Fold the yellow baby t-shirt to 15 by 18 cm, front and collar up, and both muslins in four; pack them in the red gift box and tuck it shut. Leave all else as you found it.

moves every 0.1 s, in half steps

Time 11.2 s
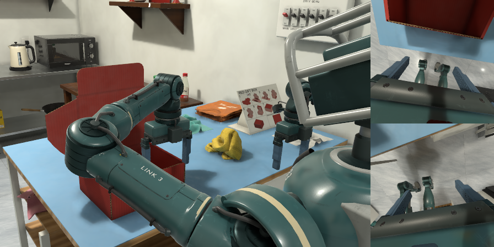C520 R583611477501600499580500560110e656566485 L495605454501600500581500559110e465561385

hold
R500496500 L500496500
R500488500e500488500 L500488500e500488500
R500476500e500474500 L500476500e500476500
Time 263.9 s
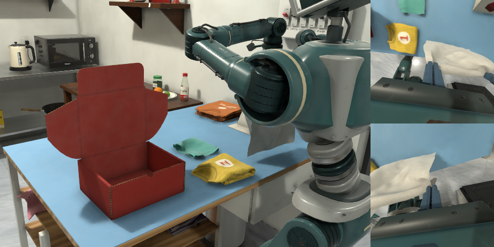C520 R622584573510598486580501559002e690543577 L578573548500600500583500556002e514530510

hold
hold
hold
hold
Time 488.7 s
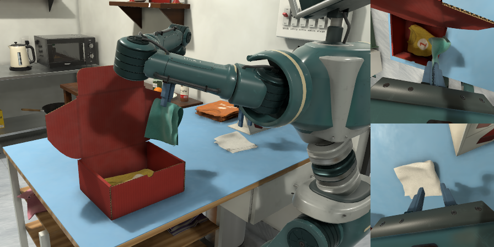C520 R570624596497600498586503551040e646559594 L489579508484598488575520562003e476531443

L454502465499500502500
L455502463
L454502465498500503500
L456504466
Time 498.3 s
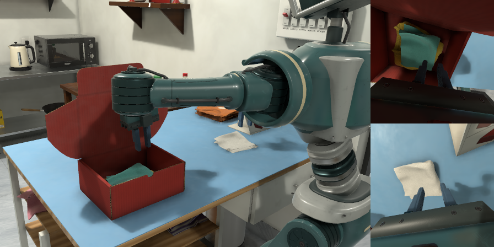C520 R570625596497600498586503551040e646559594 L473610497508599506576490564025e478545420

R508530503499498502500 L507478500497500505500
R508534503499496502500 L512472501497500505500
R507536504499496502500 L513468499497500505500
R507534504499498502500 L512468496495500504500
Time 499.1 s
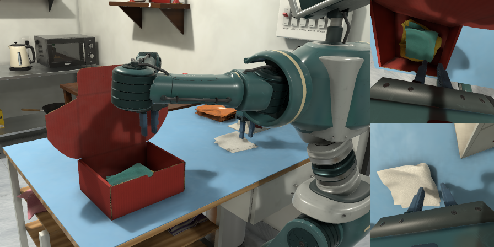C520 R573639597495600496584506554040e647565593 L479597496501600501577499564025e478542420

R501518498 L513474494499500502500
R500512500 L509484497499500502500
L507492497
hold
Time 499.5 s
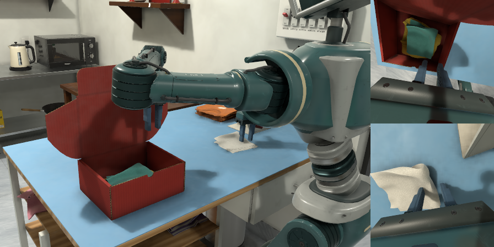C520 R573642597495600496584506554040e647566593 L481593495499600500577500564025e478541420

R500500500
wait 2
R500502500
R498506499
R498508499
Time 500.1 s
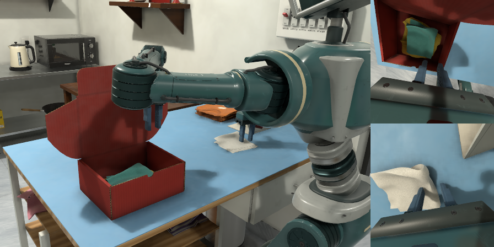C520 R573642597495600497584506554040e647567593 L481593495500600500577500564025e478541420

R498506499
R498506499
R500506500
hold
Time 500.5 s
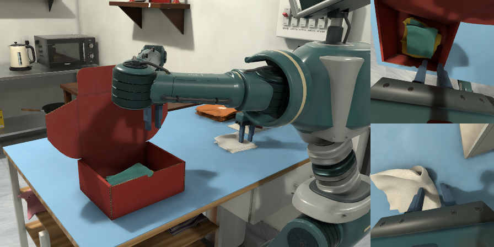C520 R573643596495600497584506554040e646567593 L481593495500600500577500564025e478541420

hold
hold
R498506499499500502460
R493506496
R488506489
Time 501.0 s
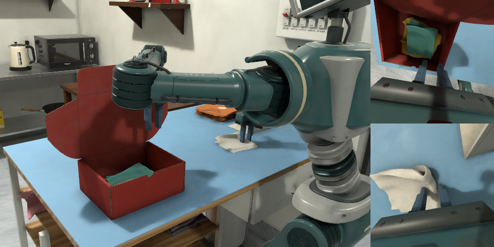C520 R572643596495600497584506554023e646567593 L481593495500600500577500564025e478541420

R486504488
R493506493
hold
R501506498
hold
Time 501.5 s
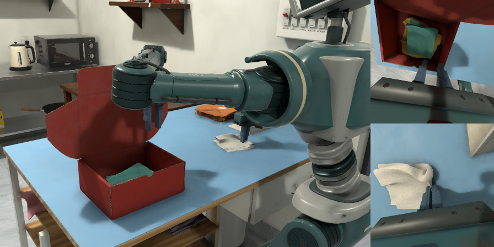C520 R570643595494600496584507554003e645567593 L481593495500600500577500564025e478541420

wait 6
R500496500
R501490498
R499482497
R497474498497500501500
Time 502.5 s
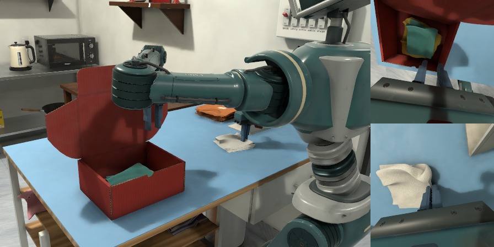C520 R571641595495600496584506554003e645566593 L481593495500600500577500564025e478541420

R497470498
R497470498499498502500
R495472497498498503500
R492472494497500505500
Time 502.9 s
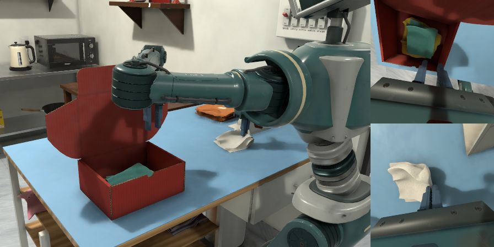C520 R570634594493600494584509554003e646564593 L481593495500600500577500564025e478541420

R490472493497500505500
R489474491498500503500
R487476487496500502500
R484476487495500504500
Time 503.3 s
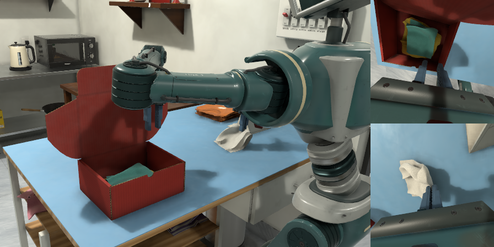C520 R567628592490599492583512554003e646562594 L481593495500600500577500564025e478541420

R488480489497500505500
R491486492
hold
R498498499
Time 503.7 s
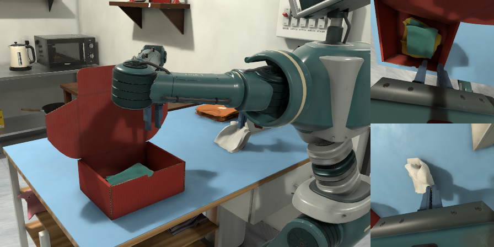C520 R565625590488599491583515554003e646562594 L481593495500600500577500564025e478541420

hold
hold
R494494494499500502500
R488486489
R481474485498500503500
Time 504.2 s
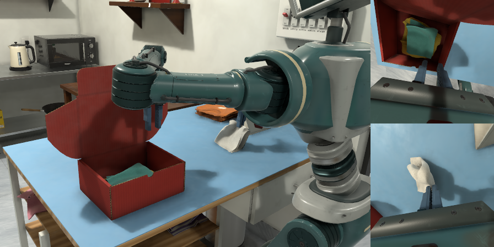C520 R563623589487599490583516553003e645561594 L481593495500600500577500564025e478541420

R479468481498500503500
R481464482498500503500
R482462483498500503500
R484462485498498503500
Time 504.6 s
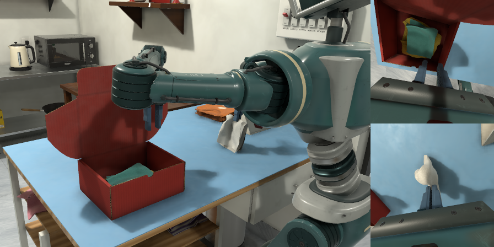C520 R559615585485598488582519553003e642559594 L481593495500600500577500564025e478541420

R487460484498496503500
R490458486
R493458488499496502500
R495458489
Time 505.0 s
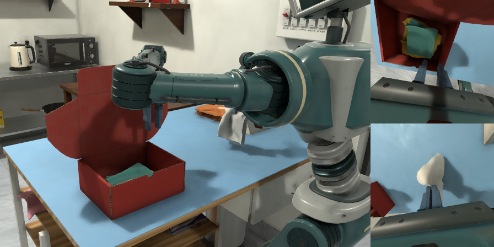C520 R557607582483598487581521555003e640556595 L481593495500600500577500564025e478541420

R497456491502496501500
R499458490502496501500
R501458491500496500500
R502458489500496500500
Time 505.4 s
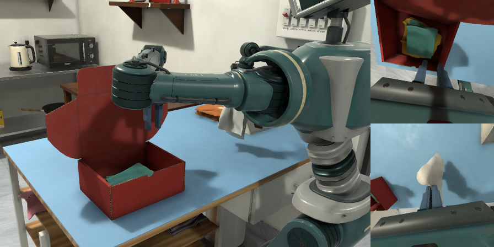C520 R557596580483598488579521558003e640552595 L481593495500600500577500564025e478541420

R502456489500494500500
R502456489e499474502
R504456491502496501500
R505456489502496501500
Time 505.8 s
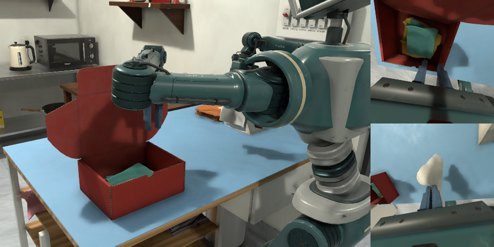C520 R558586577483598488577521561003e639547595 L481593495500600500577500564025e478542420

R508458488500496500500
R507466490500496500500
R504476493
R502488497500498500500
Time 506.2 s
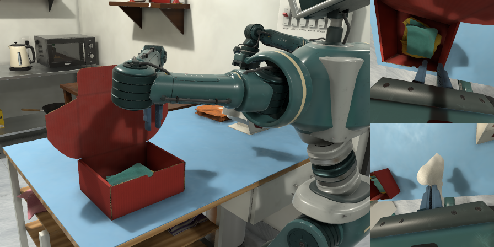C520 R559579576483598488575521562003e639544595 L481593495500600500577500564025e478541420

hold
hold
hold
hold
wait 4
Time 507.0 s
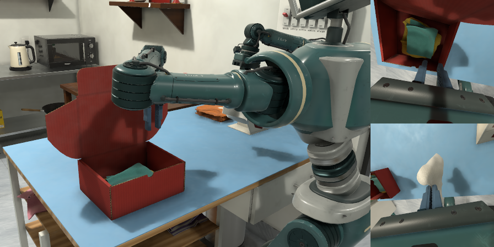C520 R559579576483598488575521563003e639544595 L481593495500600500577500564025e478541420

hold
B500502500
B499504500
B499508500
B498512500
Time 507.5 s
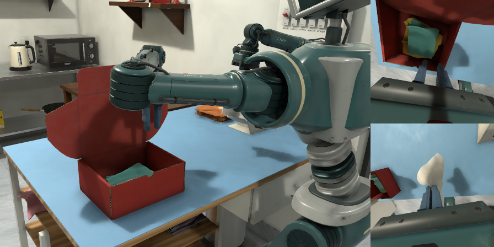C520 R558579574483598487575521563003e638544594 L480593494500600500577500564025e477541419

B498515500
B498518501
B497521501
B496523500
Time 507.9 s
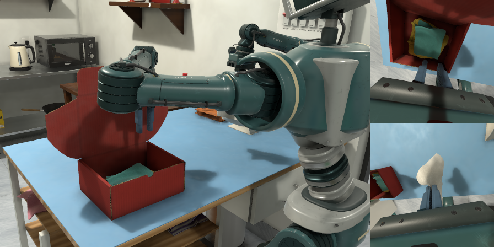C520 R552579568483598487575521563003e632544588 L475593488500600500577500564025e472541412

B496526500
B496529501
B496531501
B496532500
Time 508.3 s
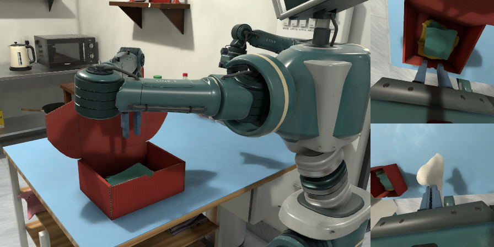C520 R543579559483598487575521563003e624544579 L466593478500600500577500564025e463541403

B495534500
B495536501
B495537501
B495537501
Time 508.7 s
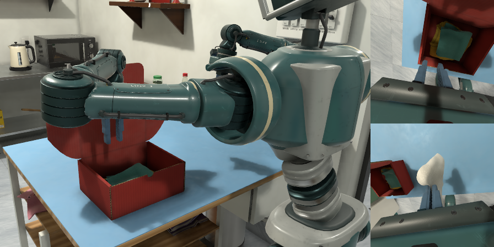C520 R532579547483598488575521563003e613544567 L455593466500600500577500564025e453541391

B494538501
B494538501
B495538500
B495537500
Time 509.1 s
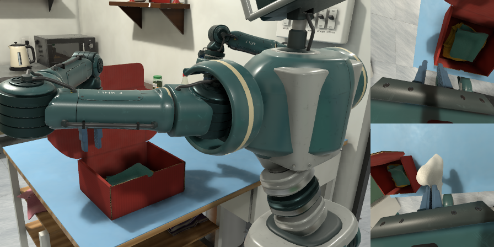C520 R521579534483598488575521563003e601544554 L444593453500600500576500564025e441541378

B495536501
B495535501
B495534501
B495533500
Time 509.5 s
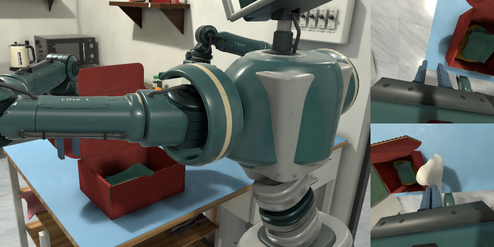C520 R511579523483598487575521563003e590544542 L434593443500600500576500565025e431541365

B496530500
B496528500
B497525501
B497523501
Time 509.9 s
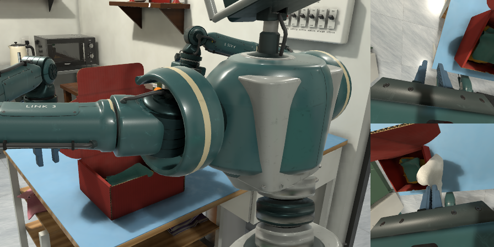C520 R501579512484598487575521563003e581544533 L424593431500600500576500565025e422541356

B497520500
B497517500
B498514500
B499510500
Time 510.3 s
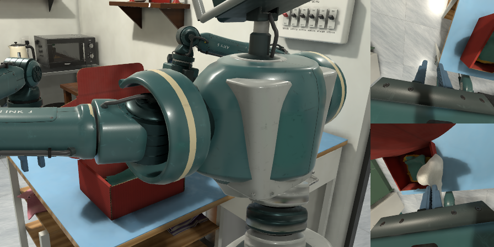C520 R496579506484598487574521563003e576544527 L419593425500600500576500565025e417541350

B499507500
hold
hold
hold
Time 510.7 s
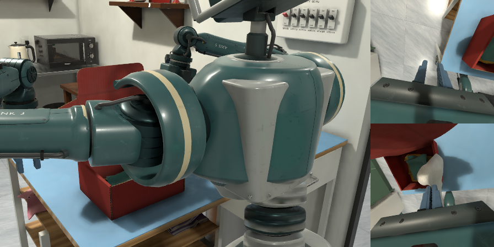C520 R495579505484598487574521563003e575544526 L418593424500600500576500565025e416541348

hold
hold
hold
hold
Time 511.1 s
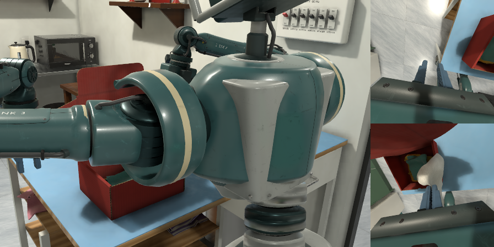C520 R495579505484598487574521563003e575544526 L418593424500600500576500565025e416541348

hold
hold
hold
hold
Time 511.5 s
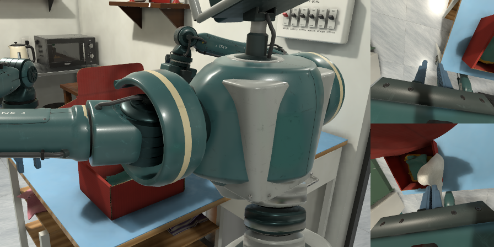C520 R495579505484598487574521563003e575544526 L418593424500600500576500565025e416541348

hold
hold
hold
hold
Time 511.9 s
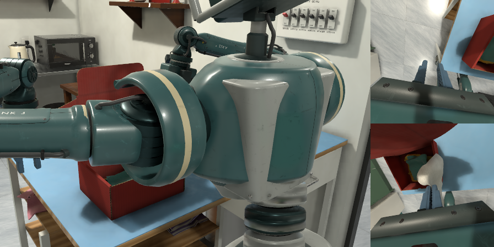C520 R495579505484598487574521563003e575544526 L418593424500600500576500565025e416541348

hold
hold
hold
R489500495
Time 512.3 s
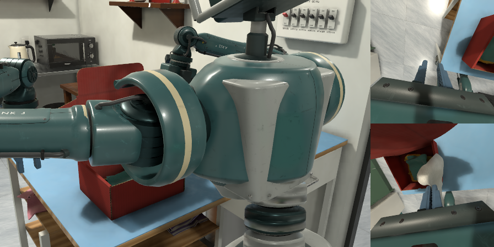C520 R495579505484598487574521563003e575544526 L418593424500600500576500565025e416541348

R478500490
R465500484
R457500478499502502500
R453502476
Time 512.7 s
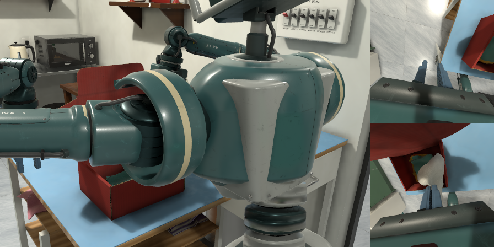C520 R486579501483598487575521563003e567544525 L418593424500600500576500565025e416541348

R455502477
R456502476499500502500
R456502473
R458506472499502502500
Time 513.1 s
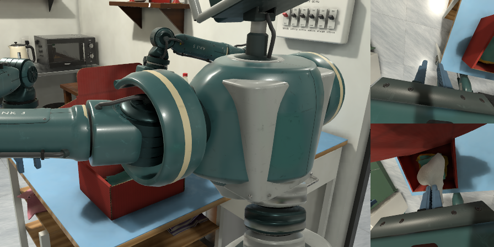C520 R476580496483598487575522562003e557544523 L418593424500600500576500565025e416541348

R458506472498502503500
R457510471
R456512468
R456516468499498502500
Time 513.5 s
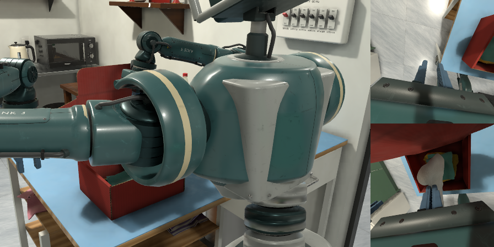C520 R467582489481597486575523562003e548544520 L418593424500600500576500565025e416541348

R459518471498500503500
R463520473498500503500
R463520473
R466524475501500503500
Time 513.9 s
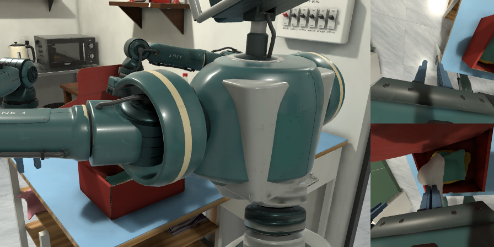C520 R458587483480597485574525562003e539546516 L418593424500600500576500565025e416541348

R471528478
R476534482499500502500
R478540483
R483536486
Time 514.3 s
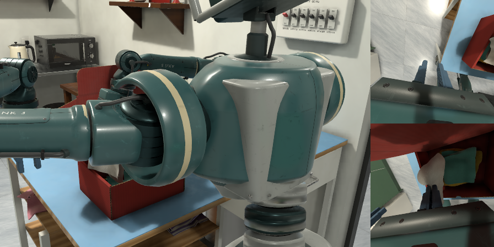C520 R453594479479597485574526562003e534550513 L418593424500600500576500565025e416541348

R490526493
R495512497
R498504499
hold
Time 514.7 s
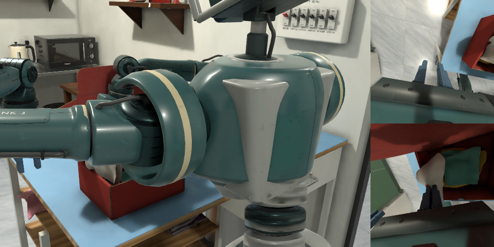C520 R452598478479597485574526562003e533552513 L418593424500600500576500565025e416541348

hold
hold
hold
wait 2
R502506501
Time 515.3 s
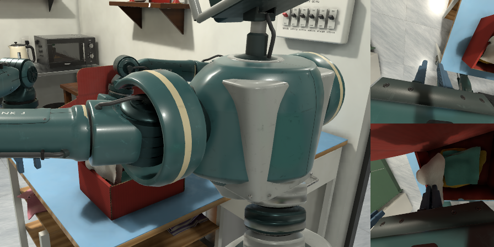C520 R452598478479597485574526562003e533552513 L418593424500600500576500565025e416541348

R502512501
R503520502
R505524503
R507522504
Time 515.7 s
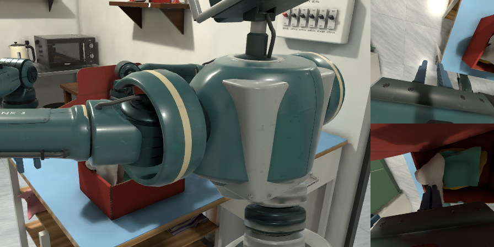C520 R453602479479597485574526562003e534554513 L418593424500600500576500565025e416541348

R508520506
R511520509
R514518512
R517516514
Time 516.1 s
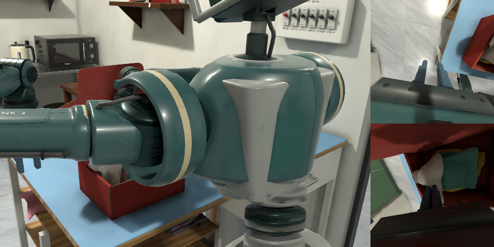C520 R456606481479597485574526562003e537556514 L418593424500600500576500565025e416541348

R518516512
R517516514501500498500
R517516514502500497500
R517514514503500495500
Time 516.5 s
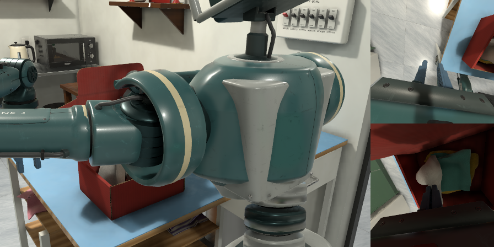C520 R459609484480597485574525562003e540558516 L418593424500600500576500565025e416541348

R517514514503500495500
R517516514503500495500
R517516514503500495500
R517516514504500493500
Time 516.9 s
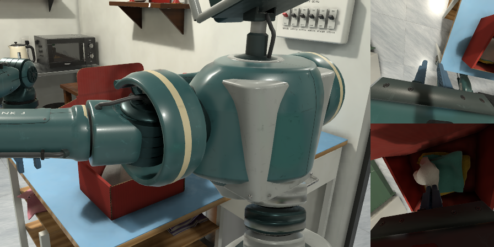C520 R463613487485598488576519563003e542558517 L418593424500600500576500565025e416541348

R516518513504500493500
R516518513504500493500
R516518513506500492500
R516520513508500491500
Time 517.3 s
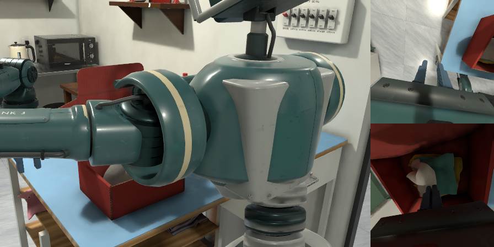C520 R467617490490599492577512563003e543559518 L418593424500600500576500565025e416541348

R514518512507500493500
R513514509504500493500
R510512507503500495500
hold
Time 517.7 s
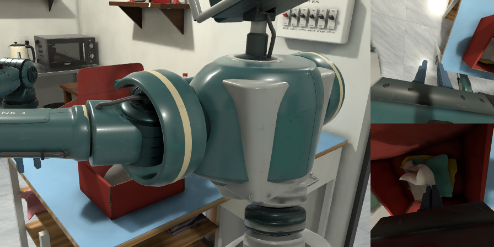C520 R469620492495600496577507564003e543559517 L418593424500600500576500565025e416541348

hold
R500500500
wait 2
R503504502501500498500
R506508506503500495500
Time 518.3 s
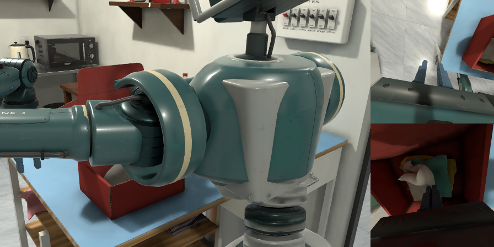C520 R470621492495600496577506564003e543559517 L418593424500600500576500565025e416541348

R509514508504500493500
R511518509506500492500
R512520511507500490500
R512520511508500491500
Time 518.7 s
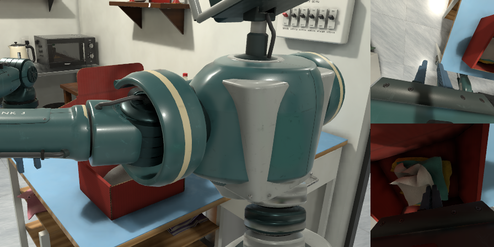C520 R472625495502600501577498564003e542560517 L418593424500600500576500565025e416541348

R512520511508500491500
R513520509507500490500
R512520508507500490500
R512520508507500490500
